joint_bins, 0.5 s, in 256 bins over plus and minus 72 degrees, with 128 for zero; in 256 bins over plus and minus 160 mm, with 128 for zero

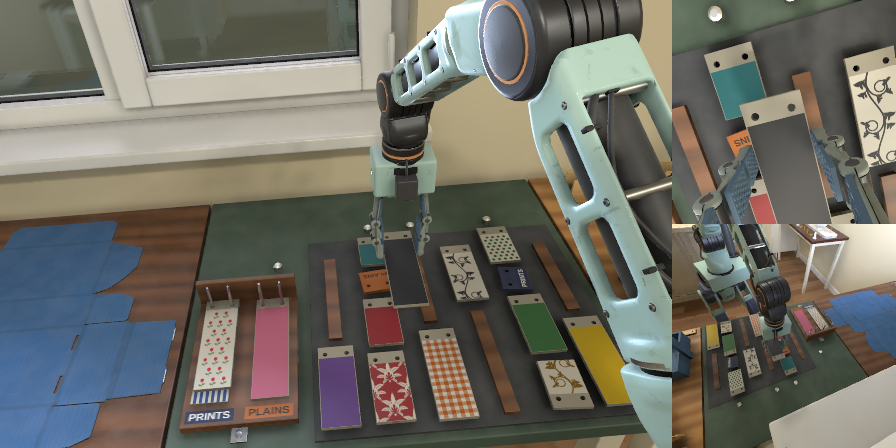R joints 3 44 -5 83 4 53 11, 606 -58 92, 1 0 -100, -34 -94 -1, 55. Torso joints 302. Camera -15 299 703, 73 -28 -62, -40 -91 -5

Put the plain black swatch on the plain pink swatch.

108 126 129 128 127 130 149 85 128
